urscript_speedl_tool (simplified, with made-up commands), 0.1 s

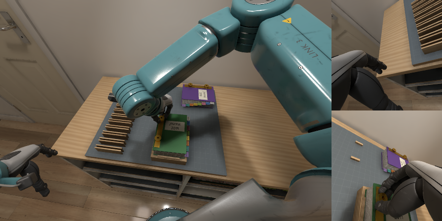R -16 387 288, 0 100 0, 59 0 81, 15, tips 15 31 125, 24 60 126, 6 61 125. L -338 406 111, 3 100 -8, 39 -8 -92, 96, tips 15 12 123, 21 -106 124, 4 -106 125. Base. Head -23 50. Camera 508, 0 77 64, 100 0 0

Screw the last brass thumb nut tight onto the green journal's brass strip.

right: speedl(in_tool([-0.002, -0.003, -0.016, 0.08, -0.04, -0.70]), a=5)
right: rq_move(209)
right: set_thumb([0.002, -0.019, 0.001])
right: set_index([-0.005, 0.021, 0.001])
right: set_middle([-0.001, 0.018, 0.003])
left: speedl(in_tool([0.000, 0.000, 0.000, 0.00, 0.00, 0.00]), a=5)
left: rq_move(0)
left: set_thumb([0.000, 0.000, 0.000])
left: set_index([0.000, 0.000, 0.000])
left: set_middle([0.000, 0.000, 0.000])
set_base([0.000, 0.000, 0.00])
set_head([0.00, 0.00])
